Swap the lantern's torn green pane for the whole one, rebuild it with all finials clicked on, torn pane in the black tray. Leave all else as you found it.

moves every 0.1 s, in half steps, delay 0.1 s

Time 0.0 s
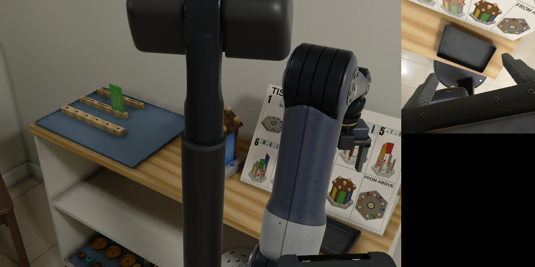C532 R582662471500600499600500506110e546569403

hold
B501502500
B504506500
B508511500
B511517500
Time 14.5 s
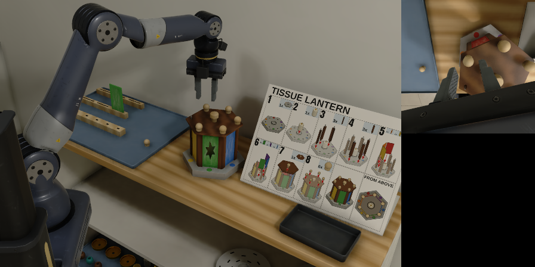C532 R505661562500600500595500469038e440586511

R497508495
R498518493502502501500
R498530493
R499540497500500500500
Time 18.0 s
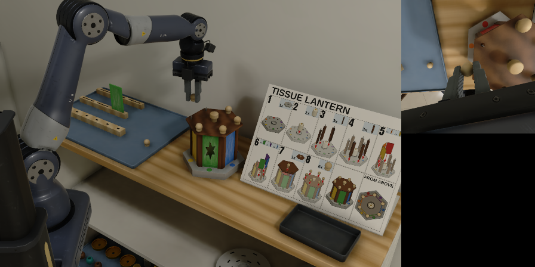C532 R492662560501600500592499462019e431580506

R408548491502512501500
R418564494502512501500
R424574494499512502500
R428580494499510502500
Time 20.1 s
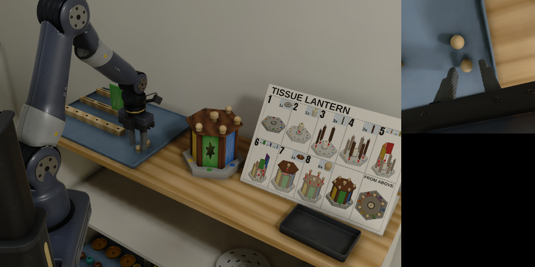C532 R451699556500600500583500444038e419576508

R550420474
R556422470
R556424470
R557422472
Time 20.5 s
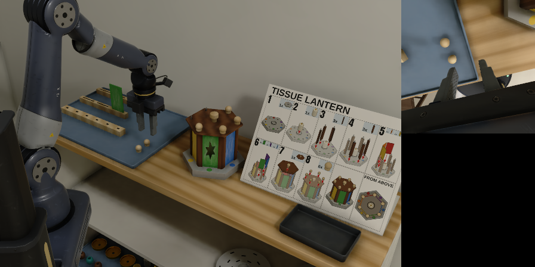C532 R461684552500600500583500444038e418574500

R557424472
R563430468
R568442465
R578458462
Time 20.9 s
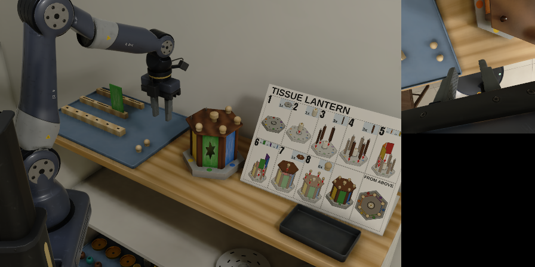C532 R474668545500600500583500444038e417572494

R583474458
R583488458
R575496463
R557500472
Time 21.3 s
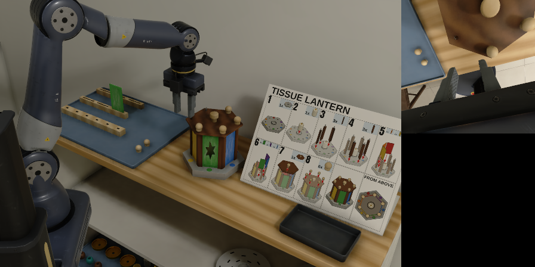C532 R493661536499600500583501444038e427575494

R535502484
R515500492
hold
hold
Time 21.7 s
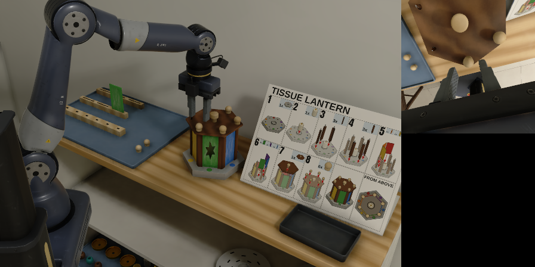C532 R500661533500600500583500444038e430576494

R498500499
hold
R501508503500502500500
R503518505
R501532504
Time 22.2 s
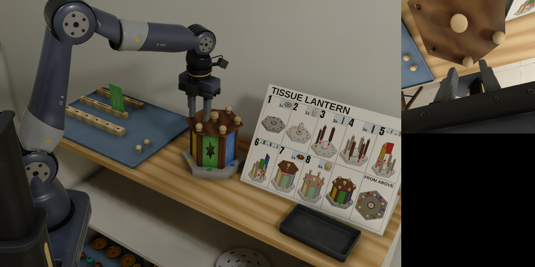C532 R500662533500600500583500444038e431576495

R499540502
R499536502
R498526499
R498512499
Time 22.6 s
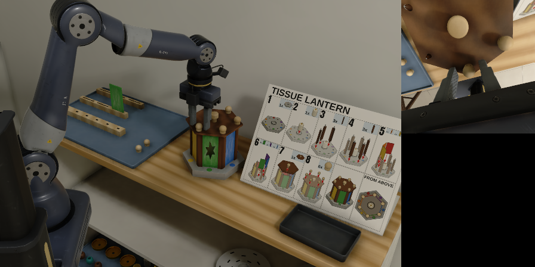C532 R500670533500600500583500444038e433577496

hold
hold
R500498500500500500462
hold
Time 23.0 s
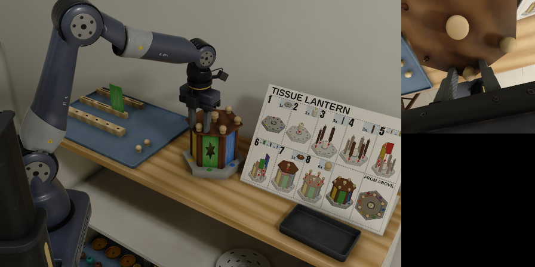C532 R500671533500600500583500444033e433577496

hold
hold
hold
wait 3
R499500497487500508500
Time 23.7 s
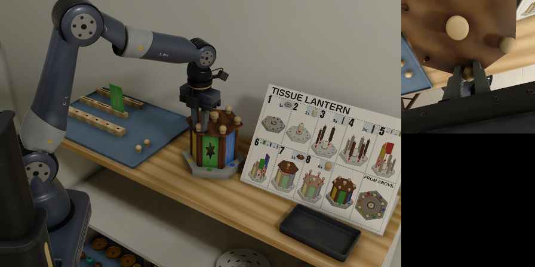C532 R500671533500600500583500444019e433578496

R497500497474500517500
R497500497470500520500
R497496497476500515500
R498498499496500501500
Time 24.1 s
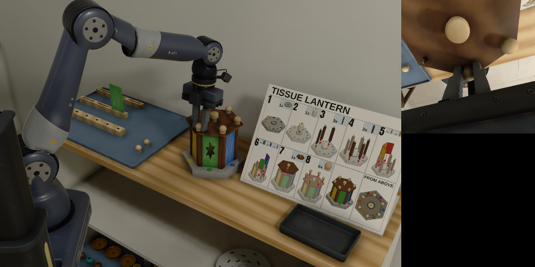C532 R500671533489598484583500444019e440583503

R499496502517500487500
R500492500529500482500
R502488501526500483500
R502490501516500489500
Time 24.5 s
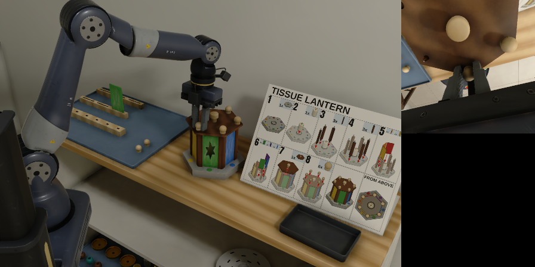C532 R500670533495600493583500444019e435579499

hold
hold
hold
R498484499
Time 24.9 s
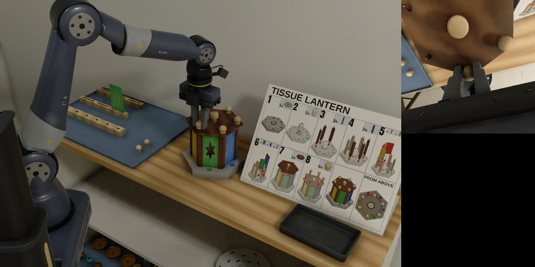C532 R500669533500600500583500444019e432577496

R493470502
R465464512
R432470522
R409486527
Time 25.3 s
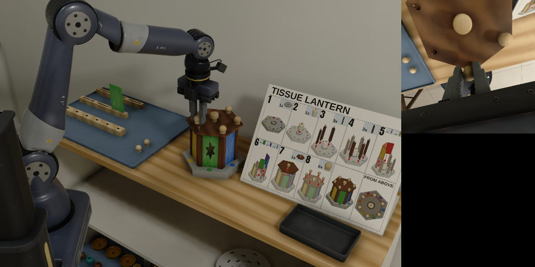C532 R497664534500600500583500444019e429576495

R400508530
R404532530501500503500
R411550528
R420564525
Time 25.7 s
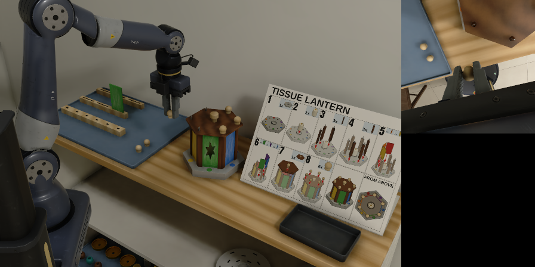C532 R477665541500600500583499444019e417572493

R427574525
R427580523
R427580523
R429580523
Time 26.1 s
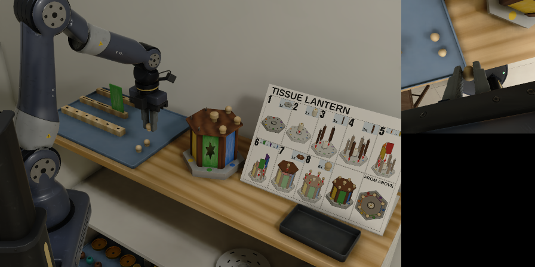C532 R458683547500600499583500444019e415572498

R436580521
R453580514
R474574508
R491556503
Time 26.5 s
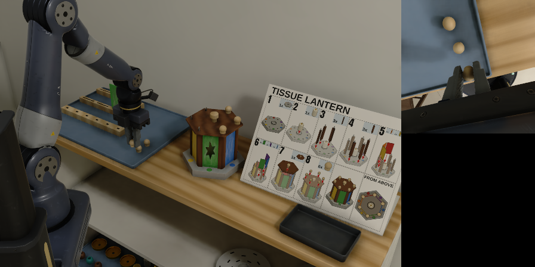C532 R447699550500600499583500444019e417575506

R498534499502500501511
R501516498
hold
R500500500
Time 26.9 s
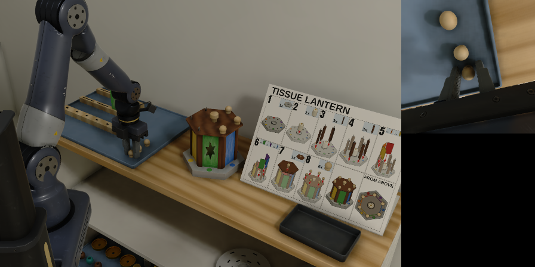C532 R446708551500600500583500444030e420578512

hold
hold
R500484500
R503466499500500500508
R516440501
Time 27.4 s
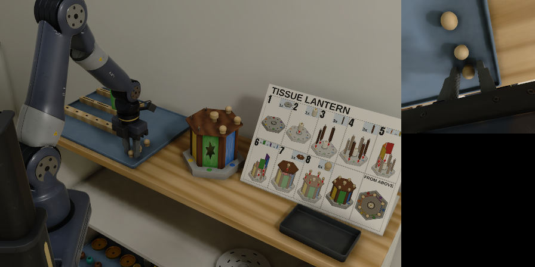C532 R446704551500600500583500444034e419577509

R533420502
R551412504
R563416506
R569418508
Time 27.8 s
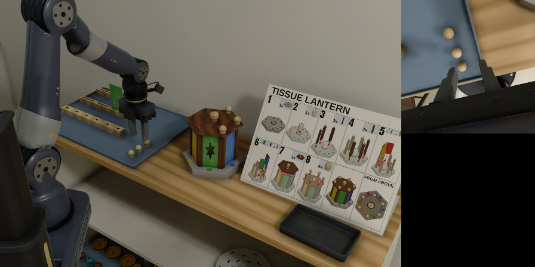C532 R456686552500600501583501444038e416573501

R572418506
R572420506
R573422507
R584434508
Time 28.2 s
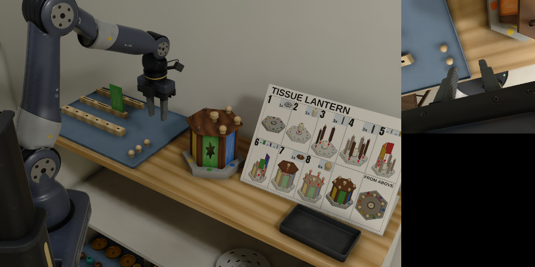C532 R472669554499600501583501444038e419573499

R591450511
R601470512
R604486511
R608496510
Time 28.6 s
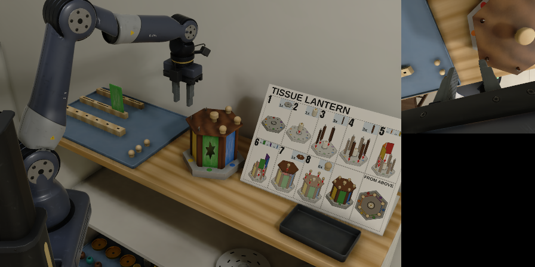C532 R490661556499600500583501444038e427577503

R608500512
R604502511
R594500509
R569500508
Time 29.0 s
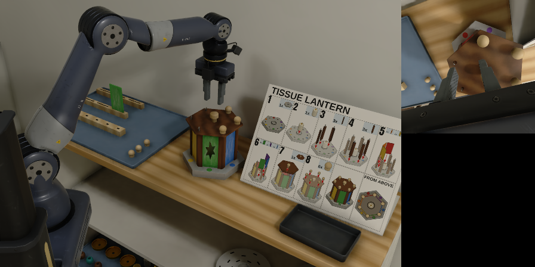C532 R513661558499600500583501444038e444588510

R542500505
R520498502
hold
hold
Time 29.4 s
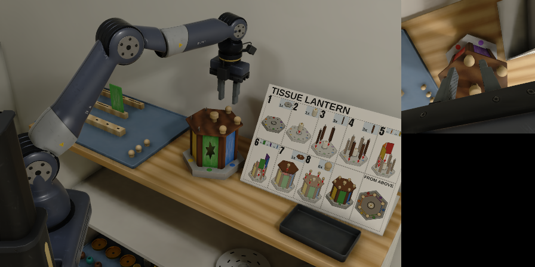C532 R522661559499600500583501444038e452596513

hold
hold
R497506495499500497500
R496516492
R496530492
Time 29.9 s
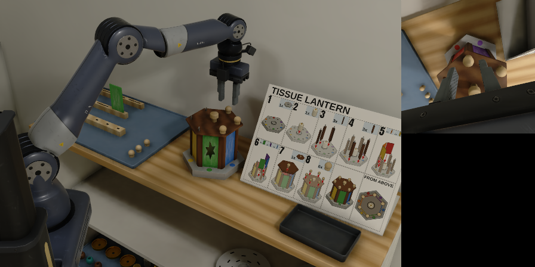C532 R522663559500600500583500444038e451595512

R499542496
R499538497500498500500
R498524499
hold
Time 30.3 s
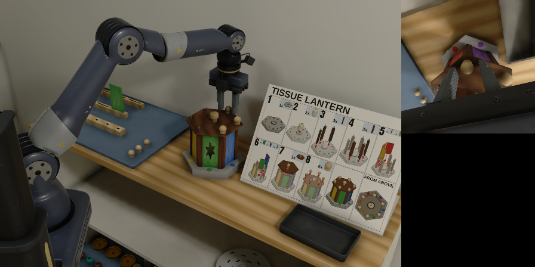C532 R522671558500600500583500444038e452596513

R498502499
R498498499500500500462
hold
hold
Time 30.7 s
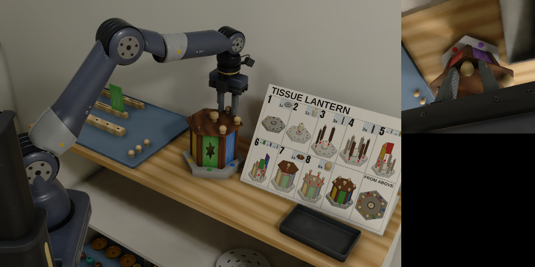C532 R522671558500600500583500444027e452596513

hold
hold
hold
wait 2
R500500500513500492500
